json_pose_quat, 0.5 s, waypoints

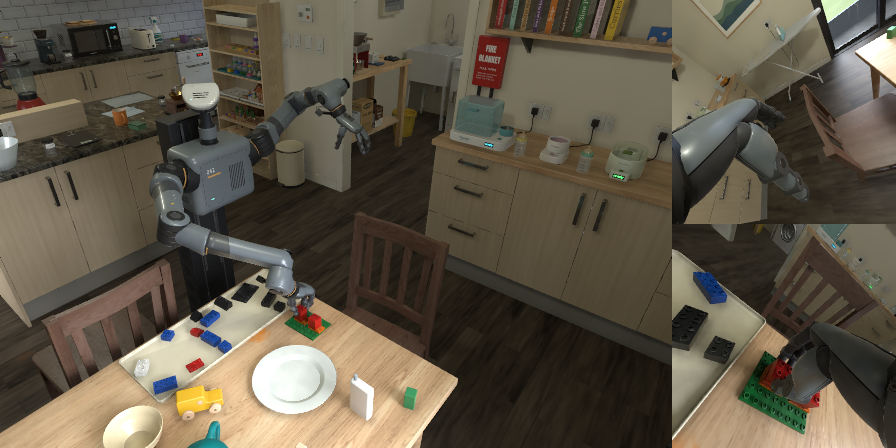R 612 -120 55, -1 0 -100, -2 100 0, 25, tips 16 26 123, 25 67 125, 6 67 125, -14 43 56. L 432 378 432, 1 0 -100, -97 -26 -1, 96, tips 17 13 122, 29 -106 123, 6 -107 125, -18 -107 121. Base. Camera 1450 -943 1106, -54 66 -52, 77 64 0
{"right": {"position": [0.612, -0.120, 0.055], "rotation": [0.005, 0.008, -1.000, -0.001], "gripper": 0.025, "thumb": [0.016, 0.026, 0.123], "index": [0.025, 0.067, 0.125], "middle": [0.006, 0.067, 0.125], "ring": [-0.014, 0.043, 0.056]}, "left": {"position": [0.432, 0.378, 0.432], "rotation": [0.004, -0.792, 0.610, -0.003], "gripper": 0.096, "thumb": [0.017, 0.013, 0.122], "index": [0.029, -0.106, 0.123], "middle": [0.006, -0.107, 0.125], "ring": [-0.018, -0.107, 0.121]}, "base": [0.000, 0.000, 0.000]}

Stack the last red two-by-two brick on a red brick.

{"right": {"position": [0.613, -0.120, 0.051], "gripper": 0.010, "thumb": [0.023, 0.064, 0.107], "index": [0.023, 0.045, 0.118], "middle": [0.006, 0.048, 0.116], "ring": [-0.013, 0.043, 0.056]}}
